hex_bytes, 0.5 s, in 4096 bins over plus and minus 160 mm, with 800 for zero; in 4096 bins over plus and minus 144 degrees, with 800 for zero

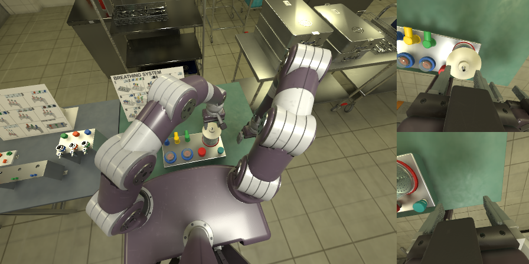R 264 741 349, 1 100 1, 98 -1 19, 94. L 68 668 393, 1 100 0, 98 -1 20, 56. Base. Camera 884, 0 88 47, 100 0 0

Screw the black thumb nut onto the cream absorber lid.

8057FF7FE800800800011B033C1891800801774671800800800
